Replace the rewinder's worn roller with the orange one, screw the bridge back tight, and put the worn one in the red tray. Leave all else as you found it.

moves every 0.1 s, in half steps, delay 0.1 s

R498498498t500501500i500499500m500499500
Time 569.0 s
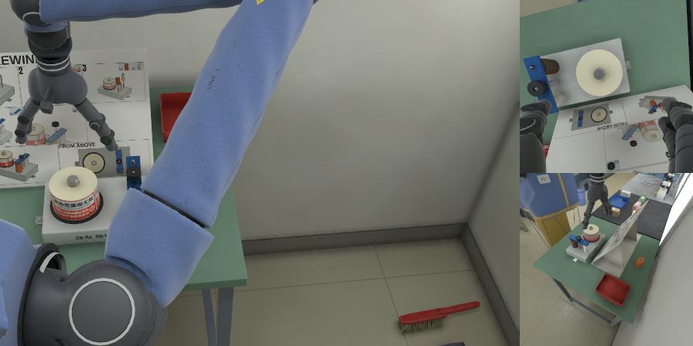C545 R418749518499600500401499512152t500408677i515590678m485590678e520634493

R506498497500498500500t500509500i500491500m500491500e505490491
R517496493500496498500t500512500i500488500m500488500e506470477
R538494487500490498500t500511499i500489499m500489499e527472465
R564494483500486500500t500508499i500490499m500490499e557488456
R586494481500482500500t500507500i500489500m500489500e582500448
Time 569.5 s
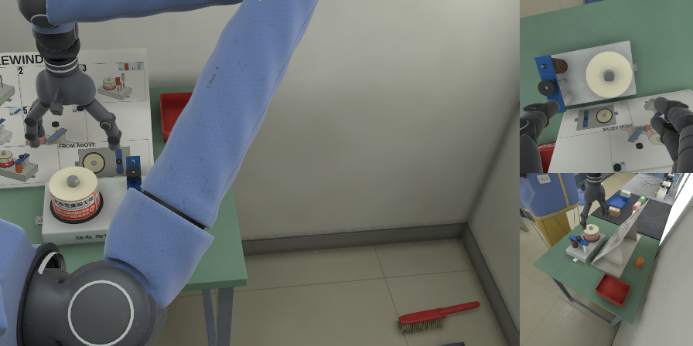C545 R424749517500600500400500507133t500421677i515577678m485577678e522629488

R600494479500478500500t500506500i500488500m500488500e592508442
R598494477498478500500t500506500i500488500m500488500e589512440
R588494479500480498500t500507500i500488500m500488500e579512442
R566494483500484498500t500508500i500488500m500488500e559512454
R543496489500488498500t500508500i500488500m500488500e539510469
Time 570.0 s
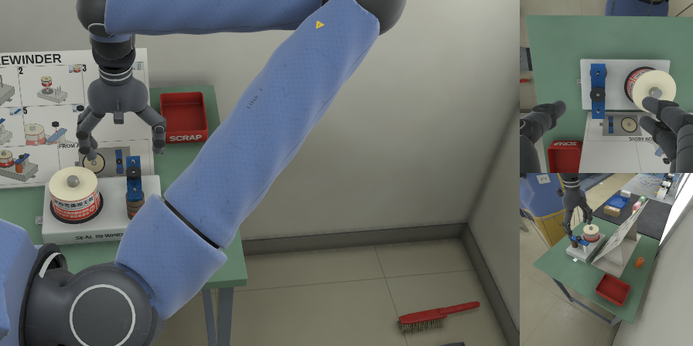C545 R449748512499600501401499488105t500431677i515559678m485559678e545630473

R521496494t500509500i500488500m500488500
Rt500509500i500488500m500488500
R500498498t500510500i500488500m500488500
Rt500510500i500488500m500488500
Rt500510500i500488500m500488500
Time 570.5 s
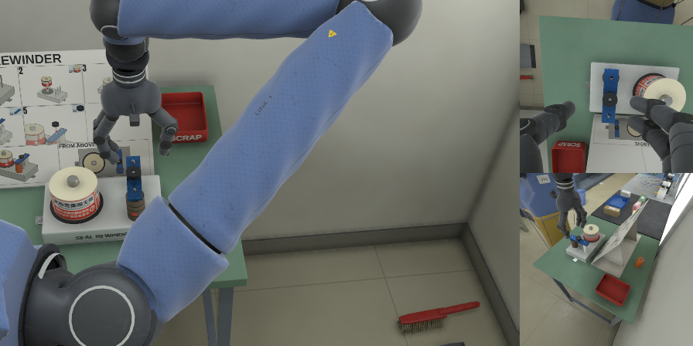C545 R454748511500600500401500484074t500445677i515541678m485541678e550631468

Rt500512500i500489500m500489500
R496496499t500512500i500495500m500495500
R495496497t500512500i500497500m500497500
R495496497t500512500
Rt500503499i500495499m500495499
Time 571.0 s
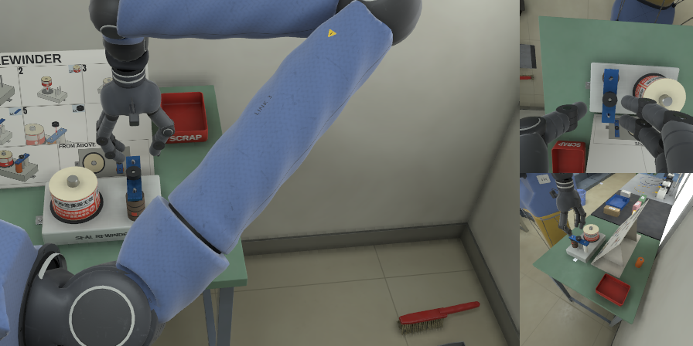C545 R454747510500600500401500484045t500462677i515530678m485530678e550631468

Rt500511496i500489497m500489497
Rt500505499i500497499m500497499
R498498498500502500500t500513497i500494498m500494498
R496506499500512500500t500498501i500504501m500504501
R492516499500526500500t500496502i500506502m500506502
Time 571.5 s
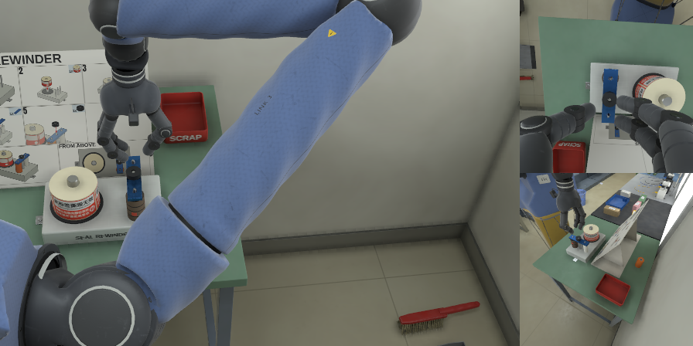C545 R454747511500600500401500486025t500475674i515523676m485523676e550631468

R490534502500550500500e494522523
R488546504500570498500
R490548502500576500500
R494542499502568500500
R500532498502546500500e504526513
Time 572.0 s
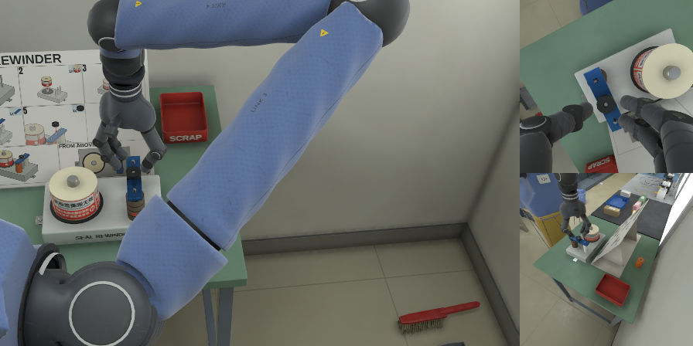C545 R452758512500600500408500539037t500469677i515529678m485529678e548637475

R497524496500526500500e504516510
R497518496
R498512498
R498506500502500500500
hold
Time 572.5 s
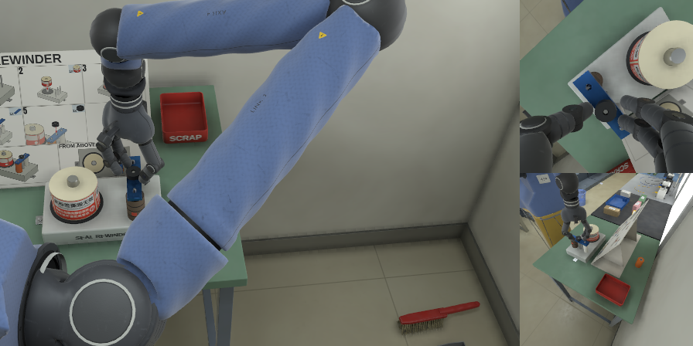C545 R452763511500600500416500554037t500469677i515529678m485528677e548641478

hold
R500500498t500505500i500495500m500497501
R500496498
R500494498498498498500t500505500i500495500
R498492498t500499500i500495500m500495500
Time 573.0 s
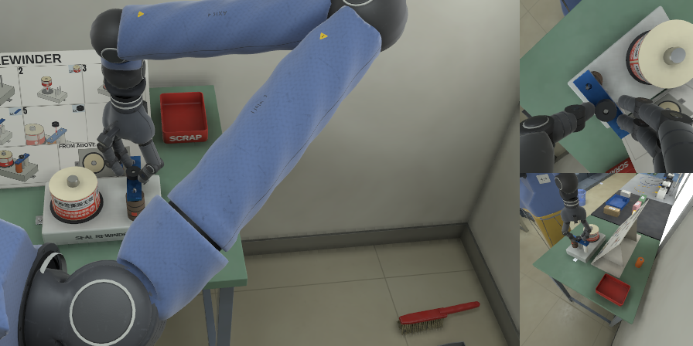C545 R452763511500600501416500554031t500473677i515525678m485526678e549641478

R496492499500498500500t500499500i500495500m500495500
R496494499500498500500i500495500m500495500
Ri500495500m500495500
Ri500495500m500495500
R500498498500498500500i500499500m500495500
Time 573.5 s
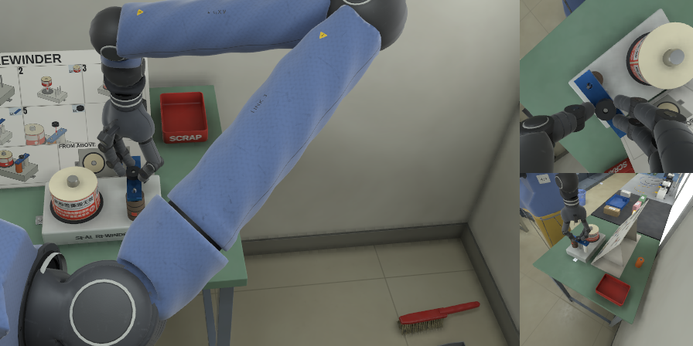C545 R452762511500600500415500553025t500472677i515519678m485520678e548640478

R500498498500494500500m500495500
R500498498500480500500t500506498i500494498m500496498
R498498498500462500500t500517494i500486495m500488495
R497498496500436500500t500527489i500478491m500481491e499494496
R497498496500416500500i500478491
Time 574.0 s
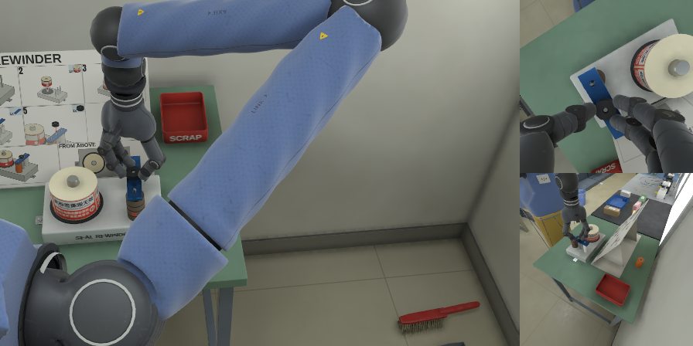C545 R452763512500600500406500534020t500475676i515518678m485516677e549641478

R498496498500406500500t500520492i500481492m500484493e497494496
R498496498500404500500t500523490i500479491m500482492
R498496498500404500500t500525489i500477490m500480491e499494496
R498496498500404500500
R498496498500404500500e501492494
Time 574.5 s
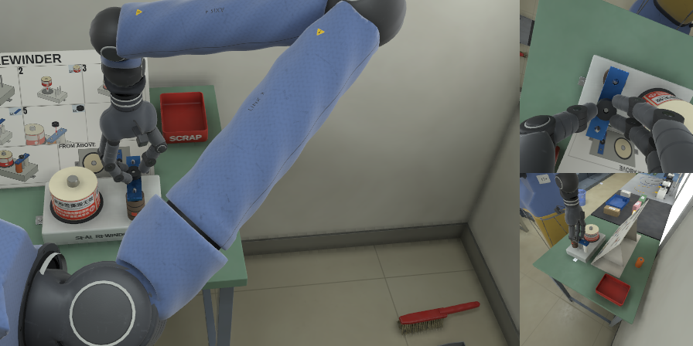C545 R452763511500600500413500450018t500476675i515517678m485516677e547638477

R498496498500404502500
R498496498500404502500e501494494
R498496498500404500500
R498496498500404500500e497492496
R498496500500402500500
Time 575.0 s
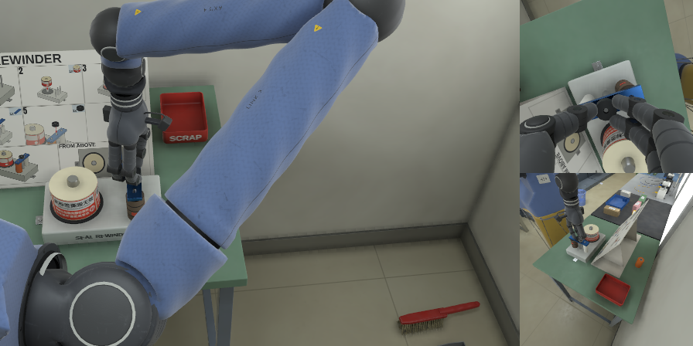C545 R452763511500600500484500401018t500476675i515517678m485516677e546635476

R498496500500402502500e501496494
R498496498500404502500
R498496498500406500500e499494496
R498496500500404500500
R496496501500404500500e501494496
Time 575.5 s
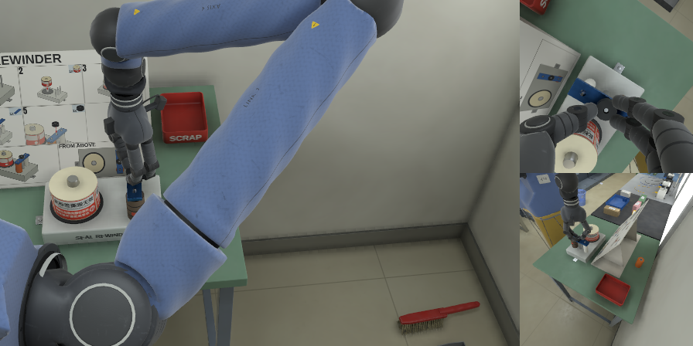C545 R452763511500600500567500426018t500476675i515517678m485516677e545633475

R498496500500404502500
R498496500500404502500e501492492
R496496501500404500500
R496496499500404500500
R496496499500404502500e501496494
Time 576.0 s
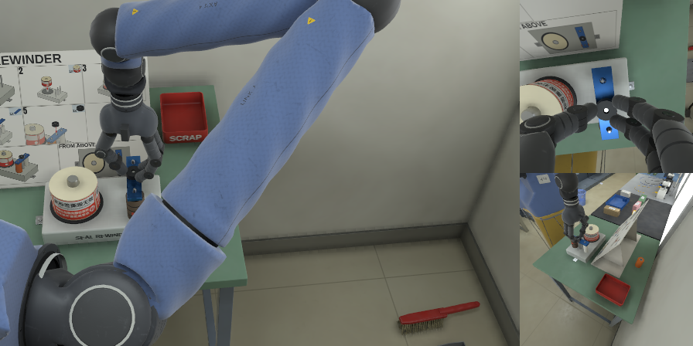C545 R452763511500600500600500506018t500476675i515517678m485516677e543630474

R496496499500404502500
R496496499500404500500e495492497
R496496499500404500500
R496496499500404500500e497492496
R496496499500428500500
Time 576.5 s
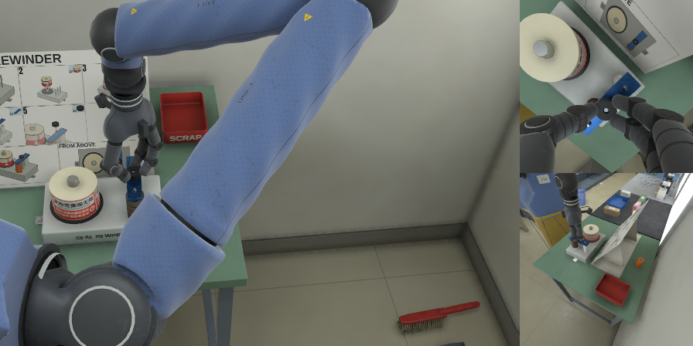C545 R452762511500600500558500581018t500476675i515517678m485516677e542628473

R496496499500466500500
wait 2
Rt500518493i500483493m500486494
R496494499t500505498i500495498m500496498
R496490499500502500500t500499500i500501500m500501500
R496488499500510500500t500498500i500502500m500502500
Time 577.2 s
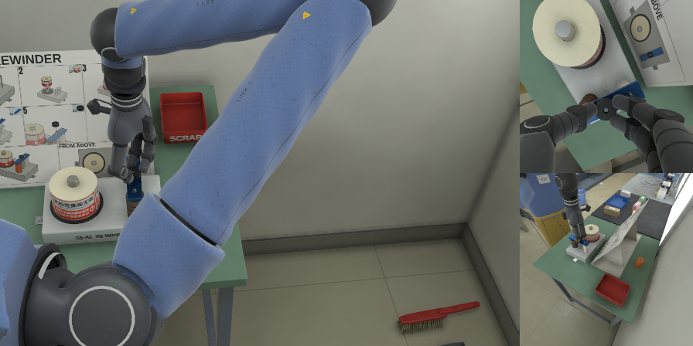C545 R452762511500600500537500593020t500475676i515518678m485517678e542627473

R496490499500542500500t500497500i500503500m500503500e506502497
R498494498500576500500t500496500i500505500m500504500e508508499
R500498498500594500500i500508500m500509500
R500498498500596498500t500499501m500509500
R498498498500596498500m500505500e507512505
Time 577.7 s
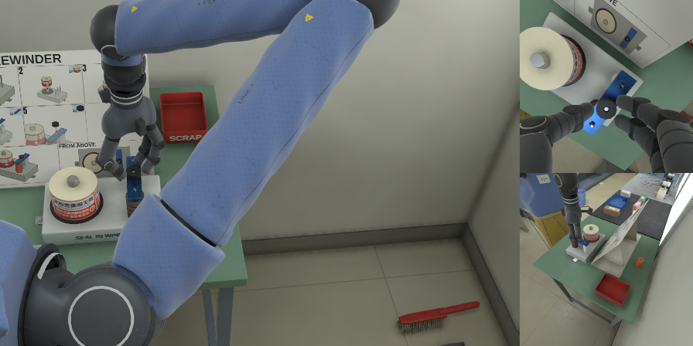C545 R452761511500600500581500559031t500471676i515525678m485524678e543628473

R496498499500596500500
R497498496502596500500e508512501
R499498496502596498500
R498498498500596498500e507510503
R496498501500596500500
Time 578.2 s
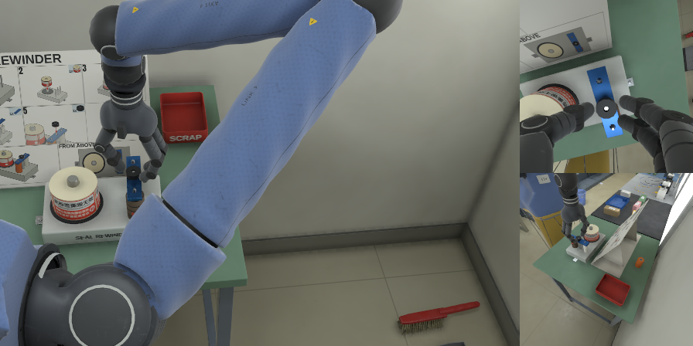C545 R452761511500600500597500474034t500471677i515528678m485528678e544630474

R498498498500594500500e509512503
R498498498500594498500
R498498498500596498500
R498498498502596500500e510514500
R498496498502596500500
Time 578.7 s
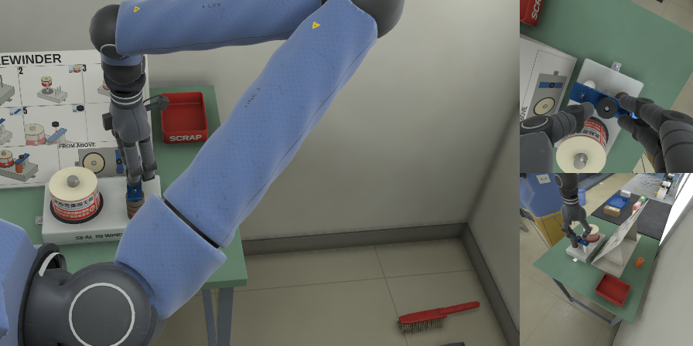C545 R452761511500600500541500409034t500471677i515528678m485528678e545633475

R497496496500596498500e508508501
R498498498500596498500
R498498498500596498500e507512503
R498498498500596500500
R498498498500594500500e509512503
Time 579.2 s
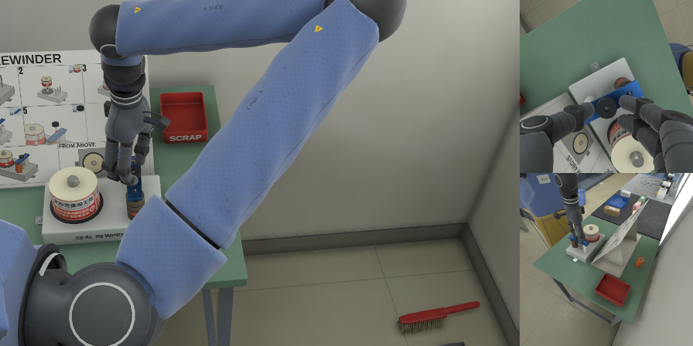C545 R452761511500600500454500411034t500471677i515528678m485528678e546635475

R498498498500594498500
R498498498502596498500e505510503
R498500498502596500500
R497498496500596500500e508512501
R498498498500596500500
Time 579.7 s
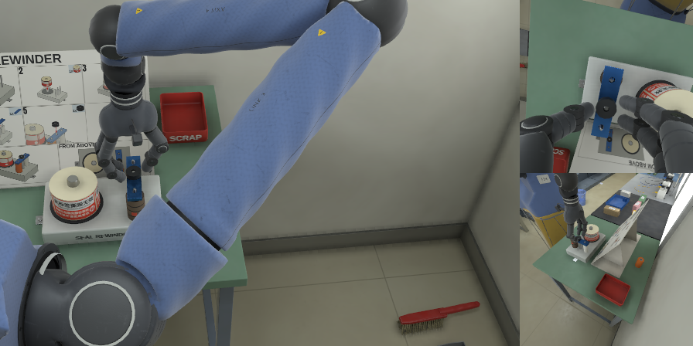C545 R452761511500600500402500479034t500471677i515528678m485528678e548638476

R498498498500596498500e507512503
R498500498500596500500
R498498498500596500500e508512501
R498498498500596500500
R498498498500586498500e506506501
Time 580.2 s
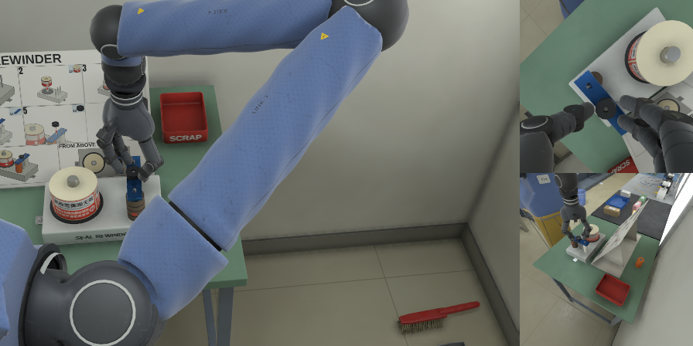C545 R452761511500600500423500563034t500471677i515528678m485528678e549640477

R498500498500552498500
hold
R497498496
hold
hold
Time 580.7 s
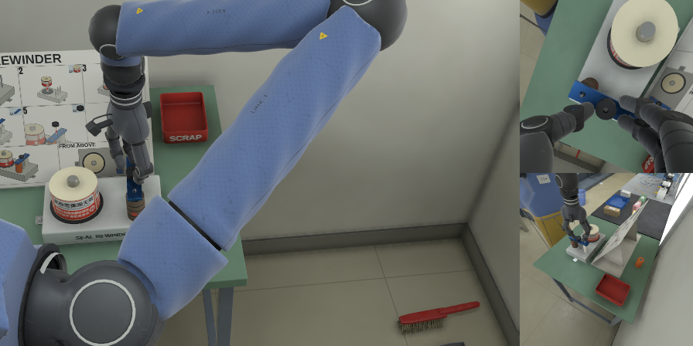C545 R452762511500600500446501584034t500471677i515528678m485528678e548640478

Rt500501500i500498500
R498500500t500505500i500494500m500496500
hold
R498500498t500505500i500494500m500496500
R498500498500498500500t500499500i500494500m500496500
R498502498t500499500i500494500m500496501
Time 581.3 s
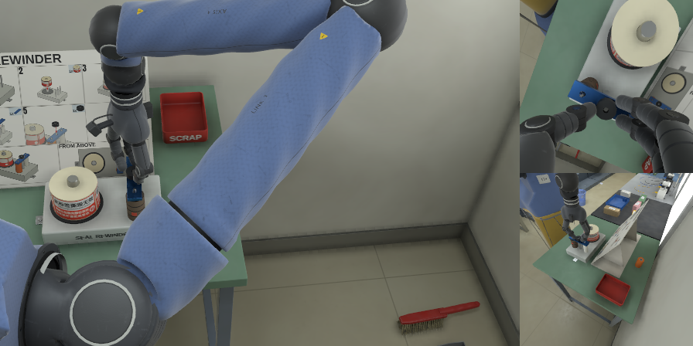C545 R452762511500600500446501584026t500474677i515522678m485524678e548641478

Ri500494500m500496501
R498498498502498500500i500499500m500495500
R498498498502494500500i500500499m500494499
R500498498500480500500m500494499
R500498498500462500500t500503499i500496499m500498499
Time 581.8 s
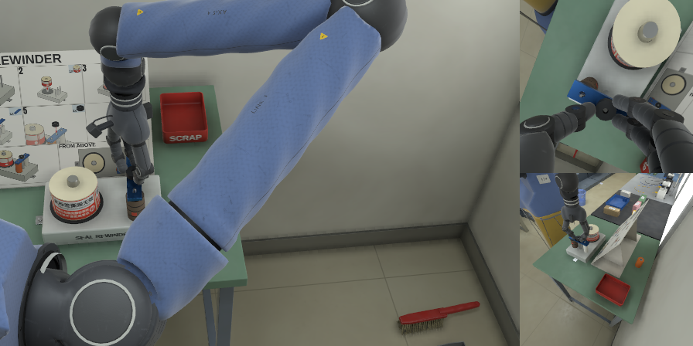C545 R452762512500600500444500583023t500473677i515518679m485518678e548641478

R498498498500436500500t500509497i500491498m500495498e505496495
R497496496500414500500t500514495i500487496m500491496
R497496496500404500500t500516495i500486495m500490496e501494496
R498496498500402500500m500489496
R498496498500402500500t500514495e499494496
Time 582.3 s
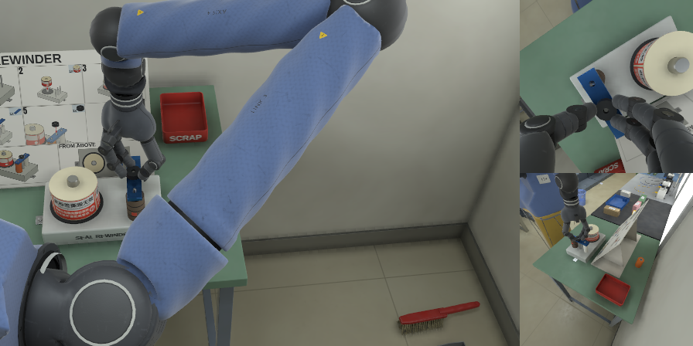C545 R452763511500600500406500534019t500475676i515517678m485517678e548640477

R498496498500404500500
R498496498500404500500e499494494
R498496498500404500500
R498496498500402500500e499492496
R500496498500402500500
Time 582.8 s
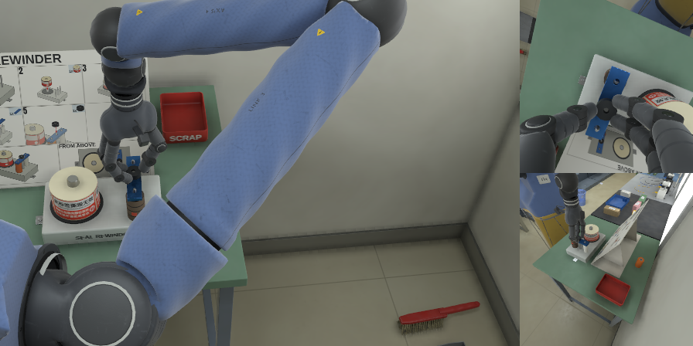C545 R452762511500600500415500448019t500475676i515517678m485517678e547638476

R498496498500404500500e499494496
R498496498500404500500
R498496500500402500500e501490494
R500496500500402500500
R498496500500404500500e503494495
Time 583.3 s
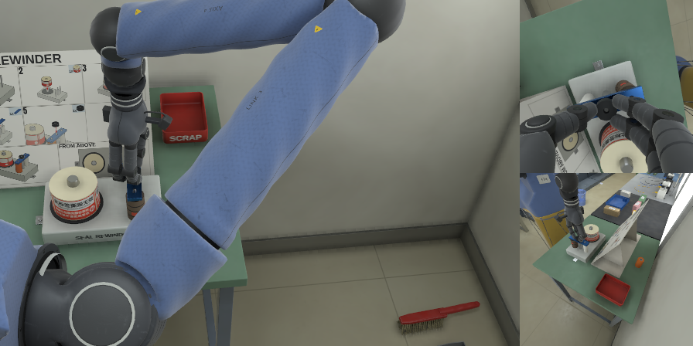C545 R452762511500600500488500401019t500476676i515517678m485517678e546635476

R498496500500404500500
R498496500500404502500e501492494
R498496500500402502500
R498496500502402502500
R498496500502404500500e499494494
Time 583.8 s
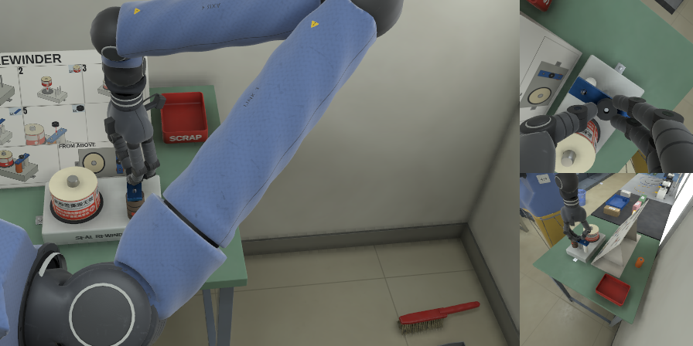C545 R452762511500600499570500429019t500476676i515517678m485517678e545633475

R498496500500404500500
R498496500500402500500e499492494
R498496500500402502500
R498496500500404502500e499492494
R496496501500404500500
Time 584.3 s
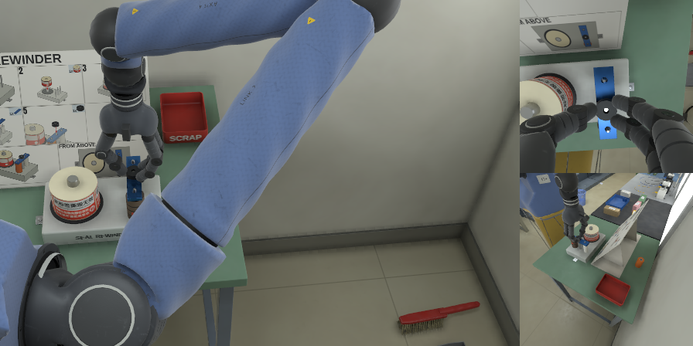C545 R452762511500600500599500511019t500476676i515517678m485517678e544630474

R496496501500402500500e497492496
R496496501500402502500
R496496501500404502500e501494494
R496496499500422500500
R496496499500458500500
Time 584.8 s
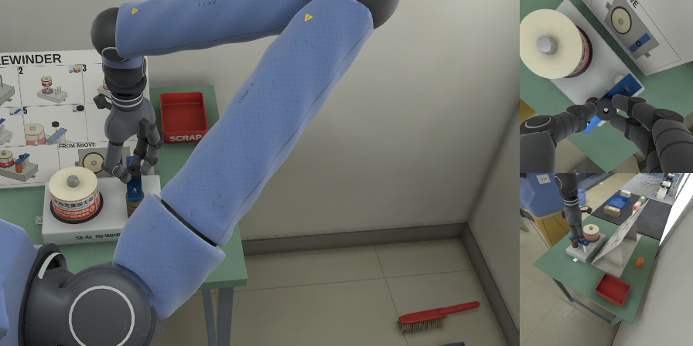C545 R452762511500600500553500585019t500475676i515517678m485516678e542628473

hold
hold
Rt500511496i500489496m500492497
R496494499500502500500t500504499i500496499m500497499
R496490499t500499500i500501500m500501500
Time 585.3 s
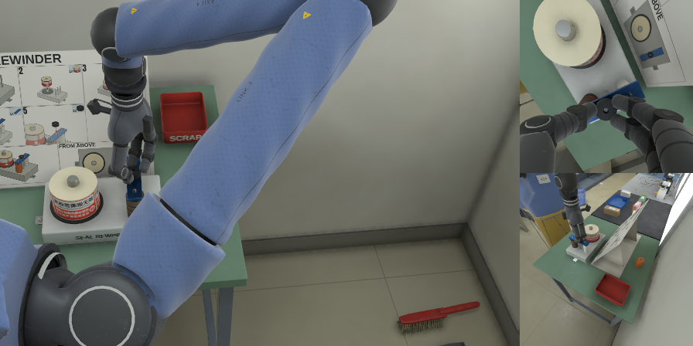C545 R452762511500600500536500593019t500475676i515517678m485517678e542627473

R496488499500510500500t500498500i500502500m500502500
R496490499500542500500t500497500i500503500m500503500
R498494498500576500500t500496500i500504500m500503500e508508499
R498498498500592498500t500496500i500509500m500509500
R498498498500596498500t500499500m500507500
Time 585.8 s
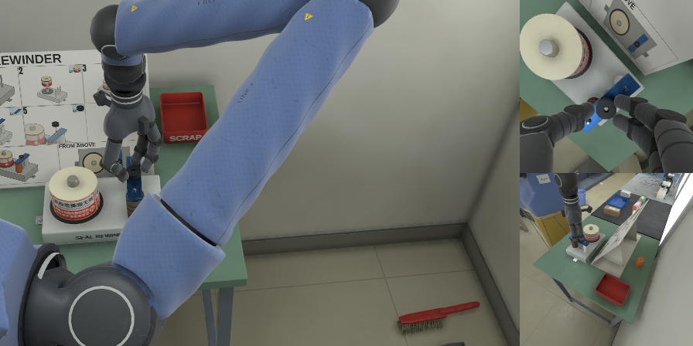C545 R452761511500600500569500573028t500471677i515521679m485521678e543627472

R498498498500596500500t500501500i500505499e511514502
R500498498502596500500
R498498498502596498500
R498498498500596498500e509514503
R498498498500596500500
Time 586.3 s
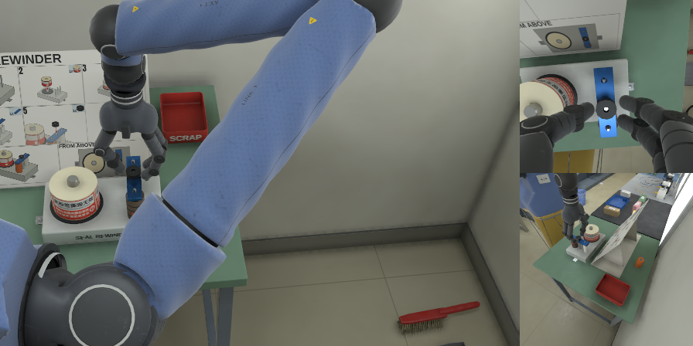C545 R452761511500600500600500492034t500471677i515527678m485527678e544630474

R497498496502596500500e510512500
R498498498502596498500
R498498498500596498500e507510503
R498498498500596500500
R498496498500596500500e510512500
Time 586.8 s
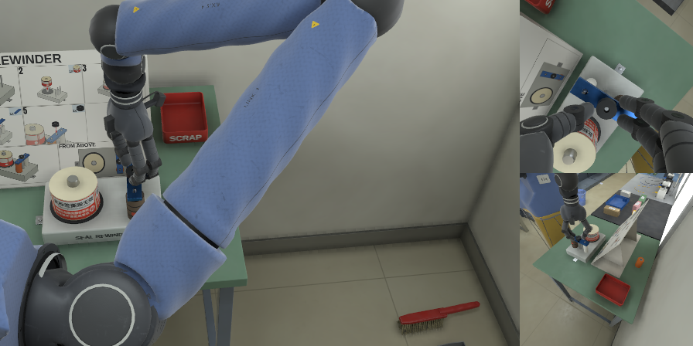C545 R452761511500600500556500417034t500471677i515528678m485527678e545632474

R498496498500596500500
R496498499500596498500e507510505
R498498498500596498500
R498498498502596498500e507512503
R498498498502596500500
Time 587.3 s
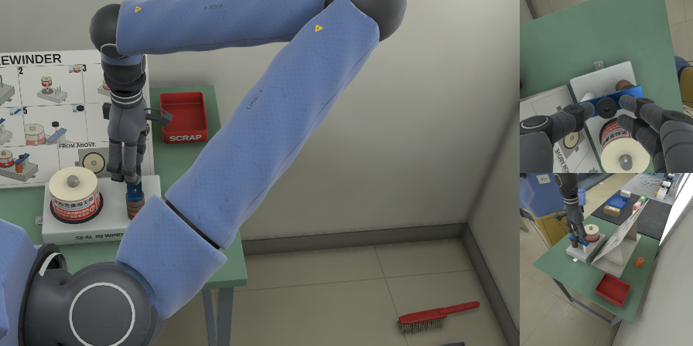C545 R452761512500600500471500404034t500471677i515528678m485527678e546635475

R498498498500596500500e508510501
R498498498500596500500
R498498498500596498500
R497498496500596498500e507512503
R498500498500594500500
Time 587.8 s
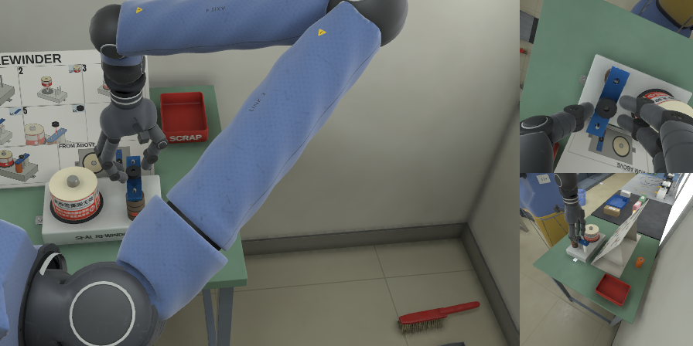C545 R452761512500600500407500463034t500471677i515528678m485527678e548637476

R498500498500594500500e508510501
R498500498500596500500
R498498498500596498500
R498498498500596498500e507512503
R498498498502596500500
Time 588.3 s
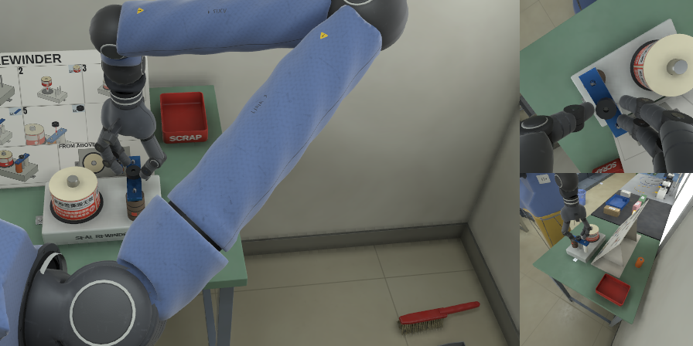C545 R452761512500600500413500549034t500471677i515528678m485527678e548640477

R497498496502588500500e506512501
R497498496500552500500
R498498498500518500500
hold
hold
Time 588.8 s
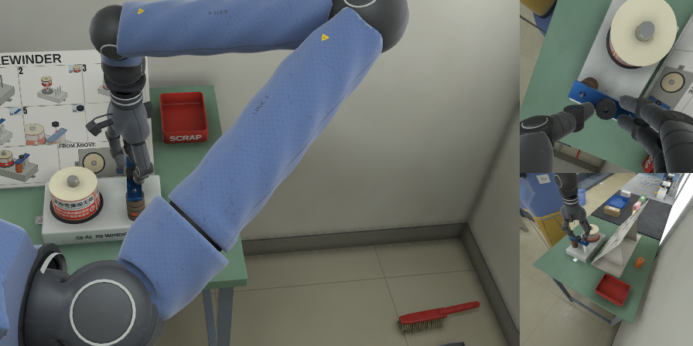C545 R452762511500600500447500585034t500471677i515528678m485527678e549641478

R498498498t500505500i500496500m500494500
R498500498500498500500
Rt500505500i500496500m500494500
R498502498500498500500t500499500i500496500m500494500
Ri500496500m500494500
R496500501i500496501m500499500
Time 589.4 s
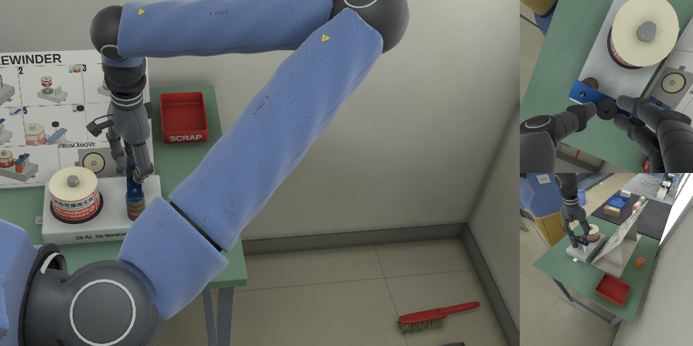C545 R452762511500600500446500584025t500474677i515523678m485521678e549641478

R498498498500498500500i500496500
R498498498500494500500i500495500
R498498498500480500500i500494500
R498498498500462500500t500504499i500498499m500496499e498498498
R498496498500436500500t500510497i500494497m500492497
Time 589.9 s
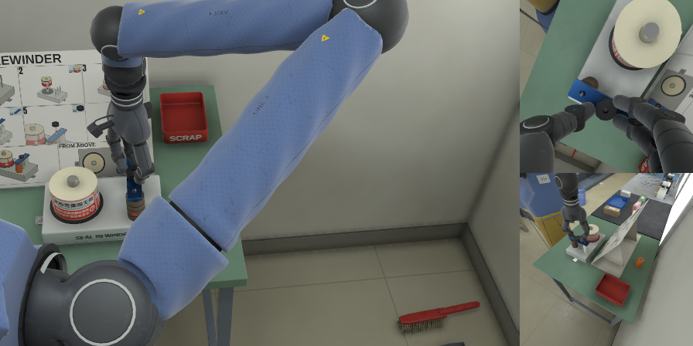C545 R452762512500600500440500580025t500472677i515518679m485520679e549642478

R497496496500414500500t500515495i500490496m500488496e501494496
R500498498500404500500t500516495i500489496
R498496498500402500500t500515495i500489496m500489496e499492494
R498496498500402500500i500488496
R498496498500404500500e501494496
